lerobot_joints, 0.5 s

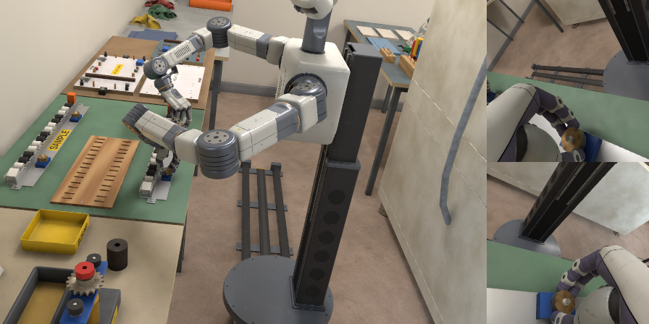R joints 92 37 -110 88 128 -85 -113, 461 -167 24, 0 0 -100, -91 41 0, 20, tips 15 29 124, 24 63 126, 7 65 126, -9 40 59, -21 40 53. L joints 75 48 -85 95 117 -81 -88, 459 174 24, 1 -1 -100, 64 77 0, 20, tips 16 -29 124, 24 -65 126, 7 -64 125, -10 -41 57, -21 -40 52. Torso joints 672. Base. Camera 301 1512 813, -5 -88 -48, -99 -1 12
{"right_j1.pos": 92.2, "right_j2.pos": 37.2, "right_j3.pos": -109.7, "right_j4.pos": 88.0, "right_j5.pos": 128.2, "right_j6.pos": -84.6, "right_j7.pos": -113.0, "right_grip.pos": 21, "right_thumb_x.pos": 15.5, "right_thumb_y.pos": 29.0, "right_thumb_z.pos": 124.1, "right_index_x.pos": 23.7, "right_index_y.pos": 63.4, "right_index_z.pos": 125.5, "right_middle_x.pos": 6.6, "right_middle_y.pos": 64.6, "right_middle_z.pos": 125.5, "right_ring_x.pos": -9.4, "right_ring_y.pos": 40.2, "right_ring_z.pos": 58.9, "right_little_x.pos": -21.1, "right_little_y.pos": 39.7, "right_little_z.pos": 53.5, "left_j1.pos": 74.9, "left_j2.pos": 48.0, "left_j3.pos": -85.1, "left_j4.pos": 94.7, "left_j5.pos": 116.7, "left_j6.pos": -81.0, "left_j7.pos": -88.1, "left_grip.pos": 21, "left_thumb_x.pos": 15.5, "left_thumb_y.pos": -29.5, "left_thumb_z.pos": 124.2, "left_index_x.pos": 24.5, "left_index_y.pos": -65.1, "left_index_z.pos": 125.6, "left_middle_x.pos": 6.6, "left_middle_y.pos": -63.8, "left_middle_z.pos": 124.7, "left_ring_x.pos": -10.0, "left_ring_y.pos": -40.8, "left_ring_z.pos": 57.3, "left_little_x.pos": -21.2, "left_little_y.pos": -40.0, "left_little_z.pos": 51.8, "t1.pos": 671.9, "forward.pos": 0.0, "left.pos": 0.0, "turn_left.pos": 0.0}

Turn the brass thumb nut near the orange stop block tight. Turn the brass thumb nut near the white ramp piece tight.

{"right_j1.pos": 92.9, "right_j2.pos": 46.6, "right_j3.pos": -110.3, "right_j4.pos": 95.8, "right_j5.pos": 129.9, "right_j6.pos": -66.8, "right_j7.pos": -90.3, "right_grip.pos": 5, "right_thumb_x.pos": 19.0, "right_thumb_y.pos": 62.3, "right_thumb_z.pos": 110.2, "right_index_x.pos": 20.7, "right_index_y.pos": 44.4, "right_index_z.pos": 118.5, "right_middle_x.pos": 5.6, "right_middle_y.pos": 45.7, "right_middle_z.pos": 116.5, "right_ring_x.pos": -10.4, "right_ring_y.pos": 41.2, "right_ring_z.pos": 57.0, "right_little_x.pos": -21.3, "right_little_y.pos": 41.1, "right_little_z.pos": 50.9, "left_j1.pos": 77.5, "left_j2.pos": 39.3, "left_j3.pos": -87.8, "left_j4.pos": 88.4, "left_j5.pos": 114.8, "left_j6.pos": -97.4, "left_j7.pos": -110.6, "left_grip.pos": 5, "left_thumb_x.pos": 19.5, "left_thumb_y.pos": -63.0, "left_thumb_z.pos": 109.5, "left_index_x.pos": 21.0, "left_index_y.pos": -45.2, "left_index_z.pos": 118.6, "left_middle_x.pos": 5.5, "left_middle_y.pos": -49.5, "left_middle_z.pos": 118.6, "left_ring_x.pos": -10.1, "left_ring_y.pos": -42.9, "left_ring_z.pos": 56.0, "left_little_x.pos": -21.3, "left_little_y.pos": -41.2, "left_little_z.pos": 50.6, "t1.pos": 672.5, "forward.pos": 0.0, "left.pos": 0.0, "turn_left.pos": 0.0}
